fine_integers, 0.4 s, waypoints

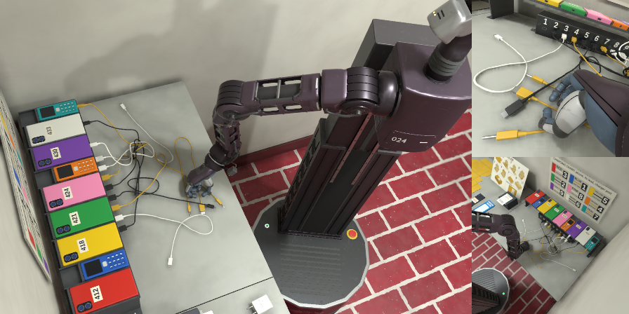R 103 -497 -3, 41 12 -90, 28 -96 0, 6, tips 15 26 90, 15 53 91, 6 37 62, -8 34 55, -18 33 50. Base. Camera 853 -526 1450, -53 8 -84, -5 99 12
10340,-49741,-257,-29745,-4238,-6639,587,1498,2630,8998,1497,5270,9116,557,3686,6198,-807,3405,5525,-1815,3282,5036,0,0,0

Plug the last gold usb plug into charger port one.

10357,-49774,-302,-29748,-4238,-6641,0,1491,3032,9011,1579,4734,9158,554,3628,6164,-809,3397,5478,-1759,3274,4977,14,-3,-2
